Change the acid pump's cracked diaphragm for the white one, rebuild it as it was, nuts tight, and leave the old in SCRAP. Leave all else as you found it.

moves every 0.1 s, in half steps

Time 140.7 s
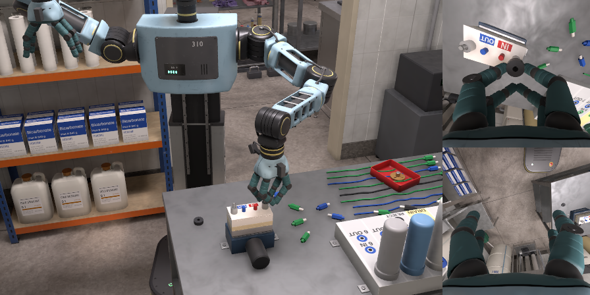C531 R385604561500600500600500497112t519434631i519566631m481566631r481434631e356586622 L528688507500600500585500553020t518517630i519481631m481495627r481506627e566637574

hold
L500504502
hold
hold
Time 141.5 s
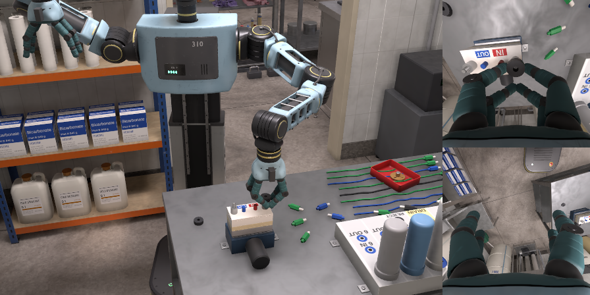C531 R385604561500600500600500497112t519434631i519566631m481566631r481434631e356586622 L526690506500600500600500502020t518517630i519481631m481495627r481506627e565637573

L476500506500646500500
L477500510498646500500
L481500515500646500500
L485500519500646500500
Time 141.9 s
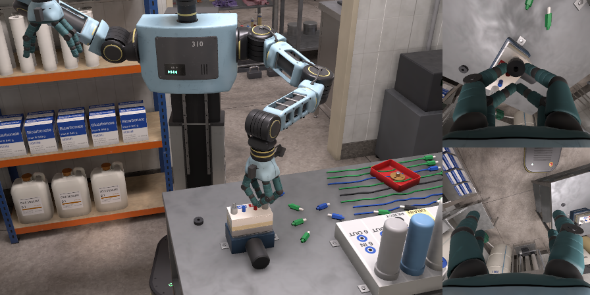C531 R385604561500600500600500497112t519434631i519566631m481566631r481434631e356586622 L522690508500600500567500426020t518517630i519481631m481495627r481506627e564636572

L489500521500646500500
L492500524500646500500
L498500526500646500500
L502500524500646500500
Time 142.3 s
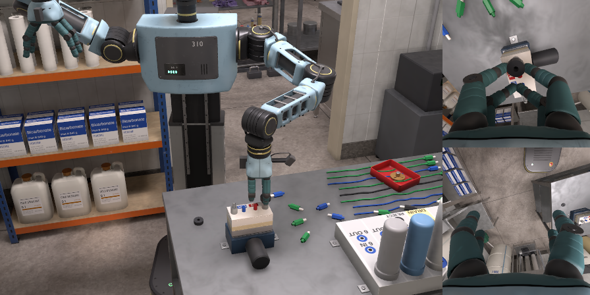C531 R385604561500600500600500497112t519434631i519566631m481566631r481434631e356586622 L521690511501600500487500401020t518517630i519481631m481495627r481506627e566635573

L506500524500646500500
L513500521500646500500
L517500519500646500500
L519500515500646500500
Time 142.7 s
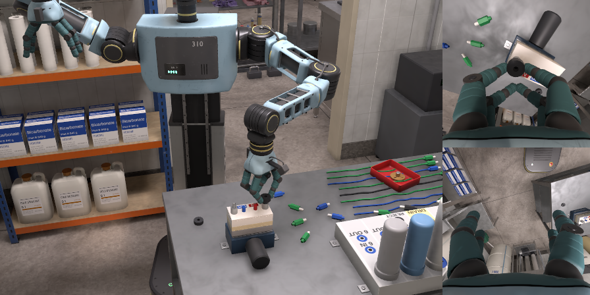C531 R385604561500600500600500497112t519434631i519566631m481566631r481434631e356586622 L523690515501600499416500445020t518517630i519481631m481495627r481506627e569635575

L521500511500646500500
L522500506502646500500
L522500502502646500500
L522500496502646500500
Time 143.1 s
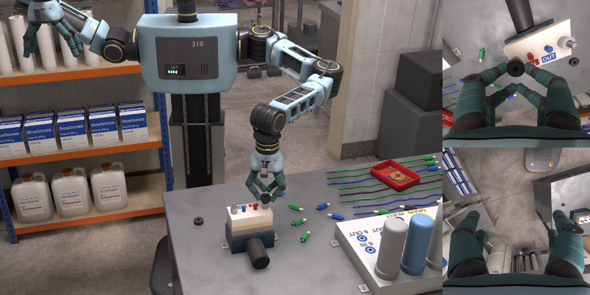C531 R386604561500600500600500497112t519434631i519566631m481566631r481434631e356586622 L527690515500600500404500528020t518517630i519481631m481495627r481506627e572634577

L521500491500646500500
L519500487500646500500
L515500483500646500500
L509500481500644500500e489488489
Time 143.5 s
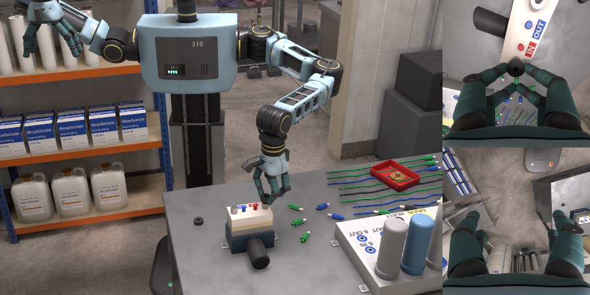C531 R385604561500600500600500497112t519434631i519566631m481566631r481434631e356586622 L530690513500600500458500591020t518517630i519481631m481495627r481506627e572633577

L505500482500626500500
L501500486500604500500t500489497i500519493m500507497r500493497
L501500492500568500500t500496499i500507498m500502499r500498499
L500500496500538500500t500501500i500499500m500499500r500501500
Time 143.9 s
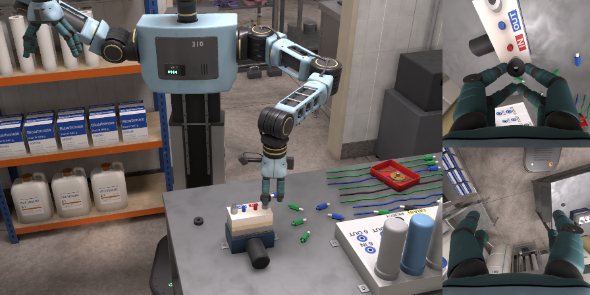C531 R385604561500600500600500497112t519434631i519566631m481566631r481434631e356586622 L530690510500600500513500599021t518518631i519481631m481494627r481507627e570632576

L500500500500516500500t500503500i500497500m500497500r500503500
Lt500505500i500495500m500495500r500505500
Lt500507500i500493500m500487502r500512502
Lt500505500i500496500m500486503r500513503
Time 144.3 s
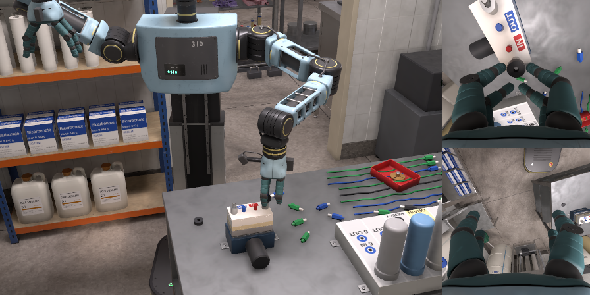C531 R385604561500600500600500497112t519434631i519566631m481566631r481434631e356586622 L530690510500600500518500598033t518524631i519475631m481486628r481514628e570632576

Lt500502500m500487503r500512503
Li500501500
Li500501500m500495501r500505501
Lr500503501
L502500502
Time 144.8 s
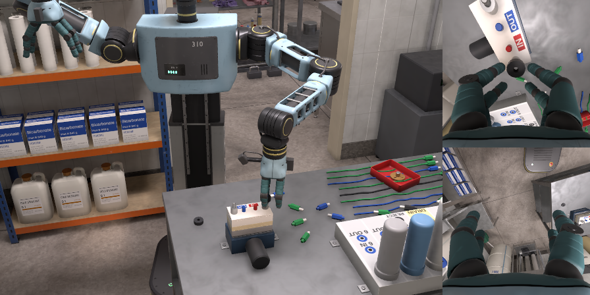C531 R385604561500600500600500497112t519434631i519566631m481566631r481434631e356586622 L530690510500600500518500598034t518525631i519475631m481476631r481525631e570632576

hold
hold
L501498510500452500500
L501498518500404500500
L498498524500366500500
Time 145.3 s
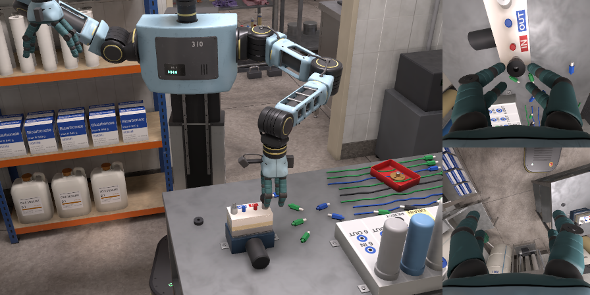C531 R385604561500600500600500497112t519434631i519566631m481566631r481434631e356586622 L530690512500600500485500599034t518525631i519475631m481476631r481525631e571632576

L492498524500356500500
L489498521500352500500
L483498519500350500500
L479500515500350500500
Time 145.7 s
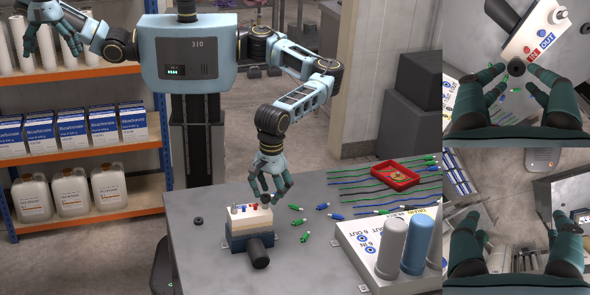C531 R385604561500600500600500497112t519434631i519566631m481566631r481434631e356586622 L528690515500600500414500552034t518525631i519475631m481476631r481525631e572633578

L477500510500350500500
L477498506500352500500
L478498500500352500500
L478498494500350500500
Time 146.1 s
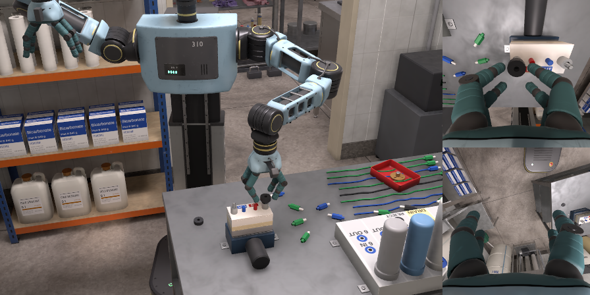C531 R385604561500600500600500497112t519434631i519566631m481566631r481434631e356586622 L524690515500600500405500467034t518525631i519475631m481476631r481525631e571634577

L481500491498350500500
L483500487498350500500
L487500483500352500500e477500484
L491498479500352500500
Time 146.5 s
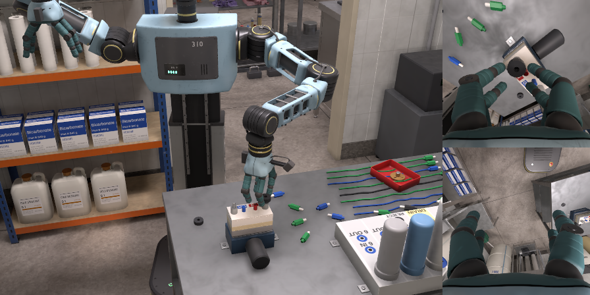C531 R385604561500600500600500497112t519434631i519566631m481566631r481434631e356586622 L521690512500600500465500406034t518525631i519475631m481476631r481525631e568635574

L498498478500352500500
L504498478498350500500
L507498480498350500500
L511498483498350500500
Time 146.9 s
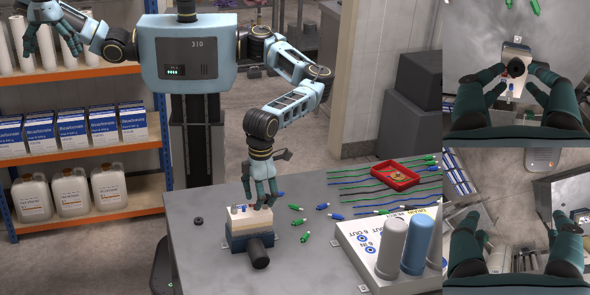C531 R385604561500600500600500497112t519434631i519566631m481566631r481434631e356586622 L522690508500600500550500413034t518525631i519475631m481476631r481525631e565635572

L517498485500352500500
L521498489500352500500
L523498492500352500500
L524498498498350500500
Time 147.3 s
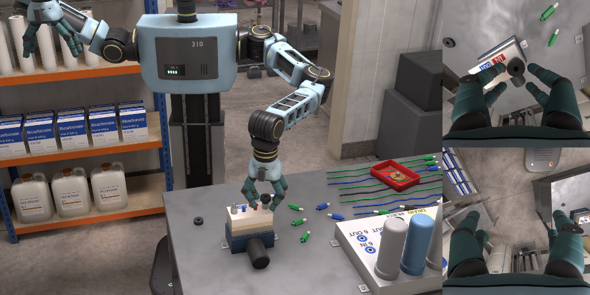C531 R385604561500600500600500497112t519434631i519566631m481566631r481434631e356586622 L525690506500600500599500483034t518525631i519475631m481476631r481525631e564636572

L524500504498356500500t500494500i500506500m500505500r500494500
L518498505498386500500t500497500i500503500m500501500r500498500
L514498505500422500500t500494498i500510497m500509498r500490497
L508498505500460500500t500495500i500505500m500504500r500495500
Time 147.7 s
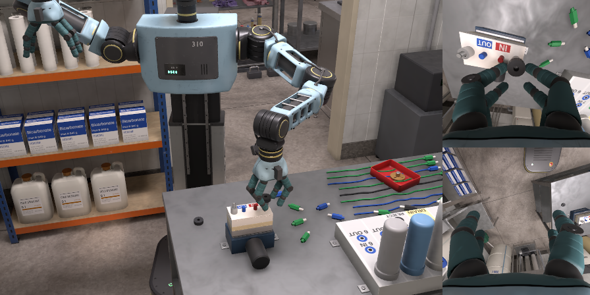C531 R385604561500600500600500497112t519434631i519566631m481566631r481434631e356586622 L528690507501600500589499545024t518520630i519480631m481480630r481519630e565637573

L504500504500482500500i500502500
Lt500502501i500499500m500502501r500498501
Li500499500m500503501r500497501
Lm500504501
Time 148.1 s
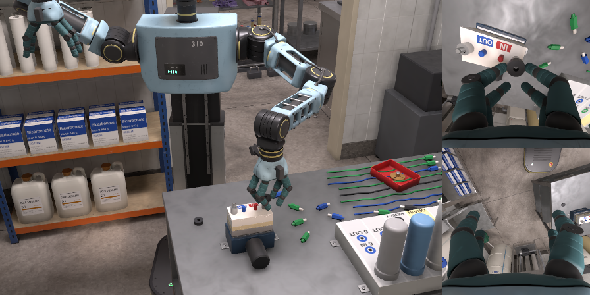C531 R385604561500600500600500497112t519434631i519566631m481566631r481434631e356586622 L528690507501600500587499549026t518521631i519479631m481483631r481516631e566638574

Lt500495498i500507498m500504498r500495498
Lt500488497i500516495m500512495r500488495
L500498502500508502500t500483494i500523490m500519490r500481490
L494498500500548502500i500523491r500483492
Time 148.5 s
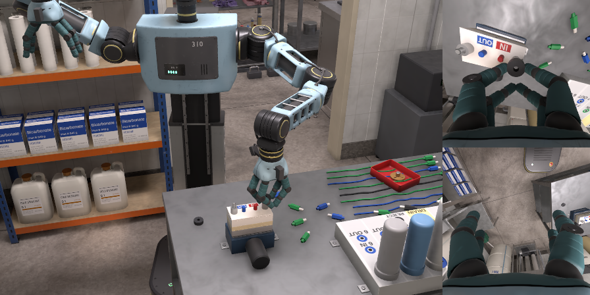C531 R385604561500600500600500497112t519434631i519566631m481566631r481434631e356586622 L528690507500600500589500546020t518518630i519481631m481494627r481505627e566638574

L486498497500594500500t500485494i500523490m500511494
L480498499500628500500m500510495
L478498502500640500500
L477498508500644500500
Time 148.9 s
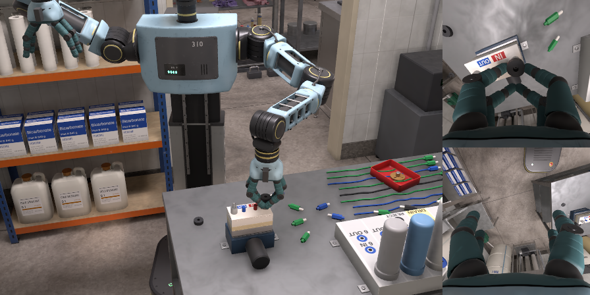C531 R385604561500600500600500497112t519434631i519566631m481566631r481434631e356586622 L525690506500600500597500476020t518517630i519481631m481494627r481505627e564637572

L479498513500646500500
L481498519500646500500
L485498521500646500500
L490498525500646500500
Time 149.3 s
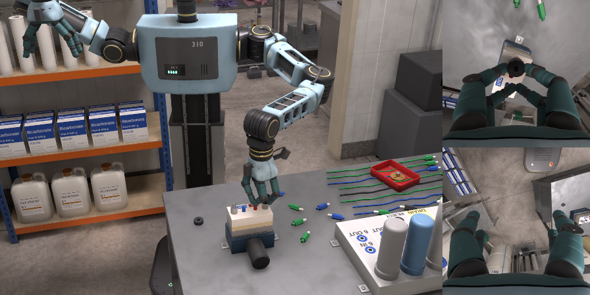C531 R385604561500600500600500497112t519434631i519566631m481566631r481434631e356586622 L522690509500600500545500411020t518518630i519481631m481494627r481505627e564636572

L494498526500646500500
L500498526500646500500
L506498526500646500500
L510498525500646500500
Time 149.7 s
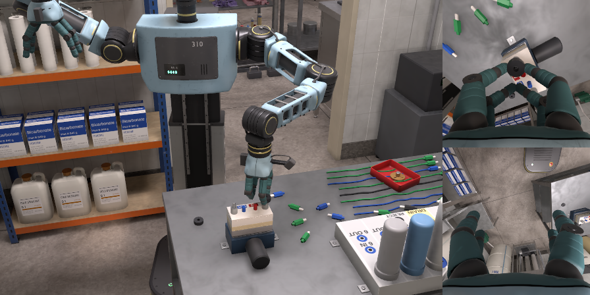C531 R385604561500600500600500497112t519434631i519566631m481566631r481434631e355586622 L521690513500600500462500408020t518518630i519481631m481494627r481505627e567635574

L514498523500646500500
L519498519500646500500
L523498516500646500500e517484509
L525498510500646500500e514486507
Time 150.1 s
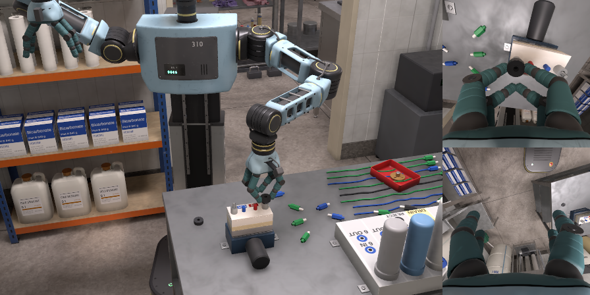C531 R385604561500600500600500497112t519434631i519566631m481566631r481434631e355586622 L524690515500600500405500469020t518518630i519481631m481494627r481505627e570634576

L526498506500646500500
L526498500500646498500
L524498494500646500500
L523498490500646500500
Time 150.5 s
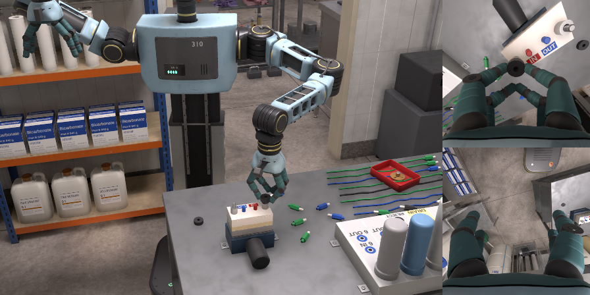C531 R385604561500600500600500497112t519434631i519566631m481566631r481434631e356586622 L528690515500600500415500552020t518518630i519481631m481494627r481505627e572633578

L519498485500646500500
L515498483500646500500
L509498481500642500500
L505498482500624500500
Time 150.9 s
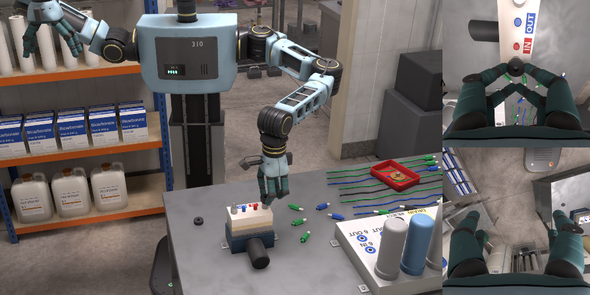C531 R385604561500600500600500497112t519434631i519566631m481566631r481434631e356586622 L530690512500600500482500598020t518518630i519481631m481494627r481505627e571632577

L503498484498602500500t500489496i500518493m500508496r500492496
L501498490498568500500t500496499i500506498m500503499r500497499
L500498496500538500500t500501500i500499500m500499500r500501500
L500498500500516500500t500503500i500497500m500497500r500503500
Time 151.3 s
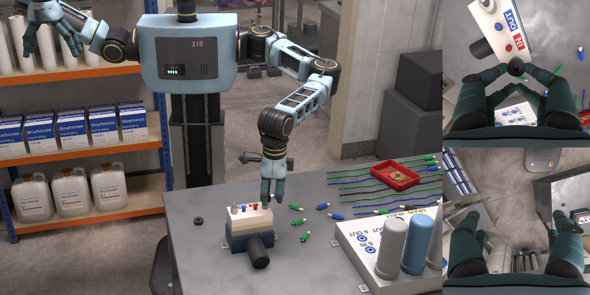C531 R385604561500600500600500497112t519434631i519566631m481566631r481434631e356586622 L530690510500600500521500598023t519519631i519480631m481492627r481506627e570632576

Lt500505500i500495500m500495500r500505500
Lt500507500i500493500m500488502r500513502
Lt500505500i500496500m500487503r500514503
Lt500502500i500499500m500488503r500513503
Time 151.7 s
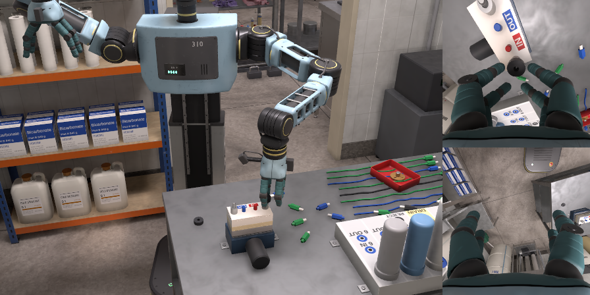C531 R385604561500600500600500497112t519434631i519566631m481566631r481434631e356586622 L530690510500600500522500598035t519526631i519474631m481482629r481518629e570632576

Lm500492502
L502500506500474500500r500505501
L501500514500428500500
L501498520500386500500
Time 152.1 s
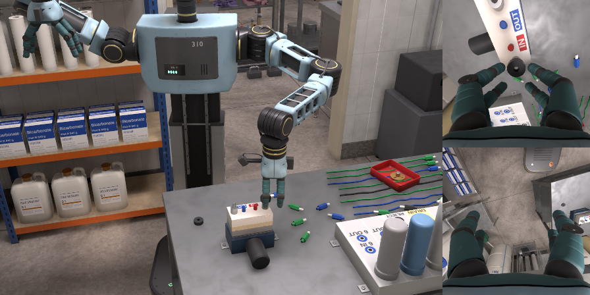C531 R385604561500600500600500497112t519434631i519566631m481566631r481434631e356586622 L530690511500600500499500600034t519525631i519475631m481476631r481524631e570632576

L496498524500362500500
L492498524500354500500
L486500523500352500500e506498504
L483500519498350500500
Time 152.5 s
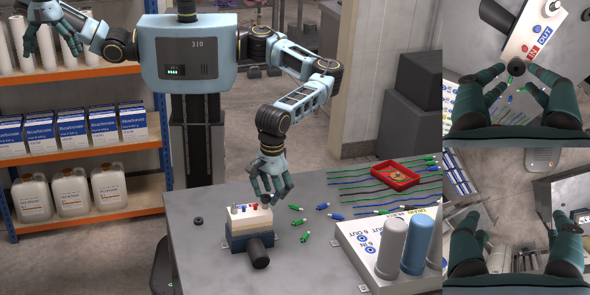C531 R385604561500600500600500497112t519434631i519566631m481566631r481434631e356586622 L529690514500600500424500565034t519525631i519475631m481476631r481524631e572633577

L479500515498350500500
L477498508500350500500
L476498504500350502500
L478498498500350502500
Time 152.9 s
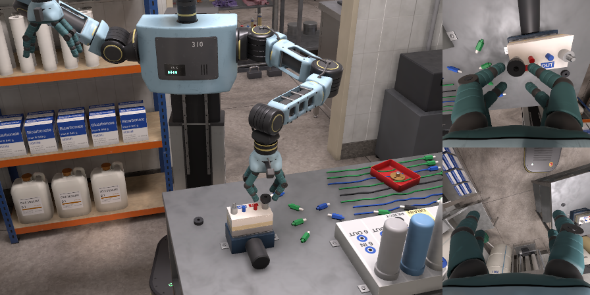C531 R385604561500600500600500497112t519434631i519566631m481566631r481434631e356586622 L525690515500600500402500482034t519525631i519475631m481476631r481524631e571633577

L480500495500352500500
L481500489500352500500
L485500485500352500500
L487498481498350500500
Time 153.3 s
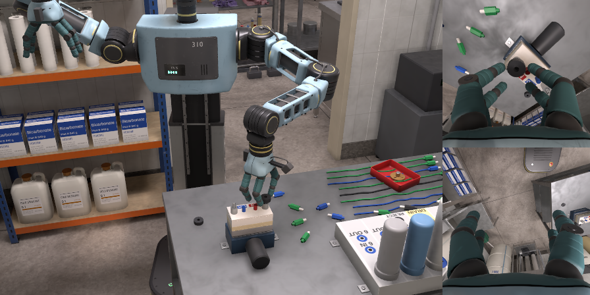C531 R385604561500600500600500497112t519434631i519566631m481566631r481434631e356586622 L522690513500600500451500413034t519525631i519475631m481476631r481524631e568635575

L493498479498350500500
L497498480500350500500
L505500480500352500500
L509500481500352500500
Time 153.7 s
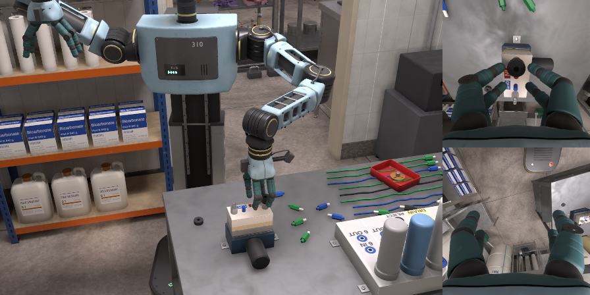C531 R385604561500600500600500497112t519434631i519566631m481566631r481434631e356586622 L521690509500600500536500407034t519525631i519475631m481476631r481524631e565636573

L513498483498352500500
L517498485498350500500
L521498489498350500500
L523500494500350500500
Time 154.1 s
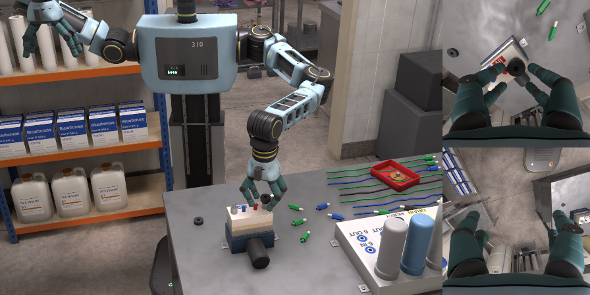C531 R385604561500600500600500497112t519434631i519566631m481566631r481434631e356586622 L524690506500600500595499468034t519525631i519475631m481476631r481524631e564637572

L524500500500352500500
L522500504500370500500t500489500i500511500m500510500r500490500
L518498505500404500500
L510498505500442500500t500497500i500502500m500502500r500498500
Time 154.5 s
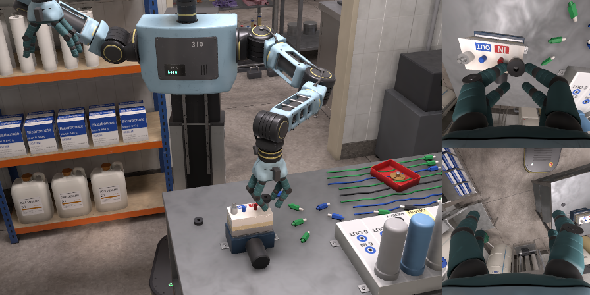C531 R385604561500600500600500497112t519434631i519566631m481566631r481434631e356586622 L528690507500600500593500538024t518520631i519479632m481483631r481517631e565638573

Lt500498498i500507497m500504498r500496498
L502500502t500493496i500516493m500511495r500489495
Lt500487494i500523490m500519491r500481491
Lt500488495i500521491m500516493r500484493
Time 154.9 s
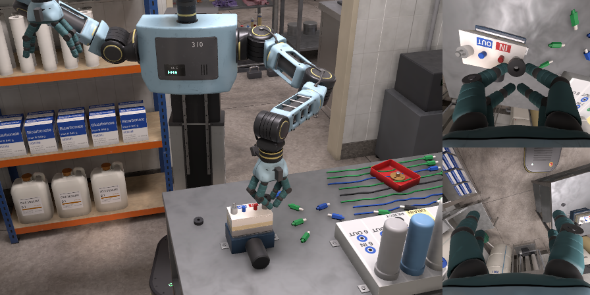C531 R385604561500600500600500497112t519434631i519566631m481566631r481434631e356586622 L528690506501600500590499544022t518519630i519481630m481494626r481506626e565638573

Lt500488496i500519493m500508497r500492497
L500496502500508500500t500494499i500510497m500497502r500503502
L494498502500548500500t500495499m500496502r500504502
L486498499500592500500i500510497e490488493
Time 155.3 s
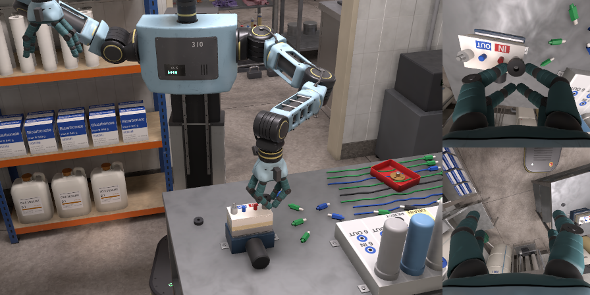C531 R385604561500600500600500497112t519434631i519566631m481566631r481434631e356586622 L527690506500600500595500531023t518520630i519481631m481492627r481509627e565638573

L480498501500626500500t500494499
L478498504500640500500i500512496m500501500r500499500
L479498511500646500500t500492498i500514495m500503499r500497499
L481498515500646500500t500490497i500516494m500505498r500494498
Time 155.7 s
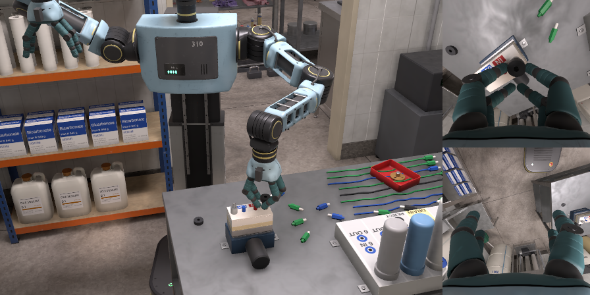C531 R385604561500600500600500497112t519434631i519566631m481566631r481434631e355586622 L523690507501600500588499452023t518520631i519481631m481492627r481508627e564636572

L485498519500646500500t500489496i500518493m500507497r500493497
L489498521500646500500t500487496i500520492m500507497r500493497
L492498524500646500500t500486495i500523491m500509496r500492496
L496498526500646500500r500492496
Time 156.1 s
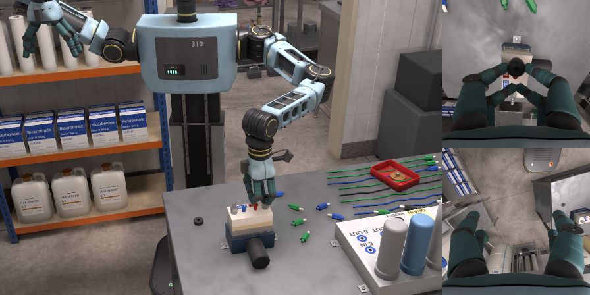C531 R385604561500600500600500497112t519434631i519566631m481566631r481434631e355586622 L521690510500600499521499402021t518519630i519481631m481494626r481506627e565635573

L502498526502646500500
L506498524502646500500
L510498523500646500500
L515498521500646500500
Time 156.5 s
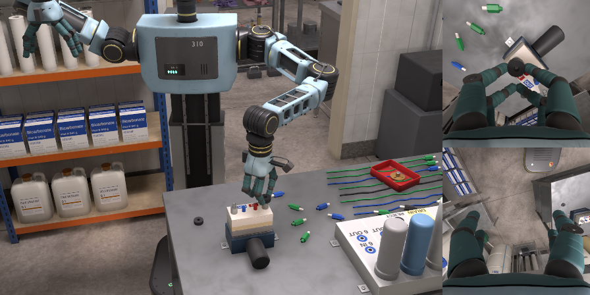C531 R385604561500600500600500497112t519434631i519566631m481566631r481434631e355586622 L522690514500600500439500421021t518519630i519481631m481494626r481506627e568635575

L519498517500646500500
L523498514500646500500
L524498508500646500500
L524498504500646500500
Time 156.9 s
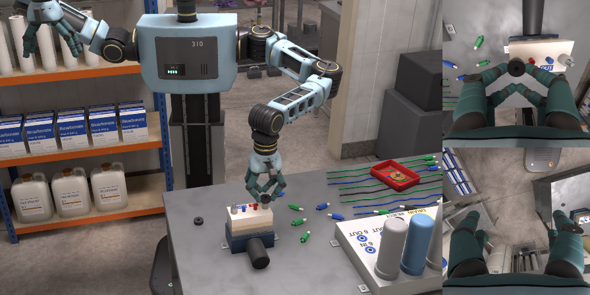C531 R385604561500600500600500497112t519434631i519566631m481566631r481434631e355586622 L525690515500600500400500494021t518519630i519481631m481494626r481506627e571634577

L524498500500646498500
L523498494500646500500
L521498489500646500500
L517498485500646500500
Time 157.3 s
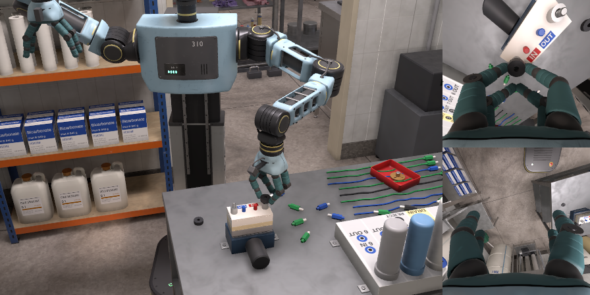C531 R385604561500600500600500497112t519434631i519566631m481566631r481434631e355586622 L529690514500600500431500572021t518519630i519481631m481494626r481506627e572633578

L513498483500646500500
L509498481500644500500
L505498482500626500500
L501498486498604500500t500490496i500517493m500506497r500494497e487488487
